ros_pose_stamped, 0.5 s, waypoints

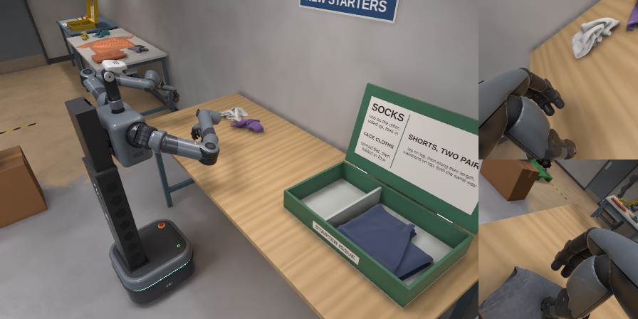R 460 -8 61, -4 14 -99, -21 97 14, 40, tips 17 18 123, 26 74 125, 6 74 125, -15 74 121. L 495 343 183, 0 0 -100, -100 -8 0, 47, tips 16 -15 124, 26 -78 125, 6 -78 124, -15 -78 121. Base. Camera -363 -1563 1076, 48 67 -56, 79 -61 -6
right_pose: {position: {x: 0.4605, y: -0.0077, z: 0.0607}, orientation: {x: 0.109, y: -0.991, z: -0.070, w: 0.013}}
right_gripper: {position: 0.0396}
right_thumb: {thumb_x: 0.0170, thumb_y: 0.0181, thumb_z: 0.1233}
right_index: {index_x: 0.0260, index_y: 0.0739, index_z: 0.1249}
right_middle: {middle_x: 0.0056, middle_y: 0.0744, middle_z: 0.1249}
right_ring: {ring_x: -0.0150, ring_y: 0.0743, ring_z: 0.1213}
left_pose: {position: {x: 0.4948, y: 0.3433, z: 0.1834}, orientation: {x: 0.735, y: -0.678, z: 0.001, w: 0.001}}
left_gripper: {position: 0.0467}
left_thumb: {thumb_x: 0.0164, thumb_y: -0.0151, thumb_z: 0.1237}
left_index: {index_x: 0.0264, index_y: -0.0782, index_z: 0.1245}
left_middle: {middle_x: 0.0056, middle_y: -0.0785, middle_z: 0.1245}
left_ring: {ring_x: -0.0154, ring_y: -0.0784, ring_z: 0.1211}
base: {forward: 0.0000, left: 0.0000, turn_left: 0.000}

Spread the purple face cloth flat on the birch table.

right_pose: {position: {x: 0.4651, y: -0.0462, z: 0.0922}, orientation: {x: 0.033, y: -0.993, z: -0.112, w: 0.008}}
right_gripper: {position: 0.0517}
right_thumb: {thumb_x: 0.0169, thumb_y: 0.0116, thumb_z: 0.1235}
right_index: {index_x: 0.0263, index_y: 0.0813, index_z: 0.1249}
right_middle: {middle_x: 0.0056, middle_y: 0.0823, middle_z: 0.1250}
right_ring: {ring_x: -0.0153, ring_y: 0.0825, ring_z: 0.1212}
left_pose: {position: {x: 0.4946, y: 0.3425, z: 0.1838}, orientation: {x: 0.735, y: -0.678, z: 0.001, w: 0.000}}
left_gripper: {position: 0.0472}
left_thumb: {thumb_x: 0.0165, thumb_y: -0.0156, thumb_z: 0.1237}
left_index: {index_x: 0.0266, index_y: -0.0783, index_z: 0.1245}
left_middle: {middle_x: 0.0056, middle_y: -0.0788, middle_z: 0.1245}
left_ring: {ring_x: -0.0150, ring_y: -0.0786, ring_z: 0.1211}
base: {forward: -0.0001, left: 0.0000, turn_left: 0.000}
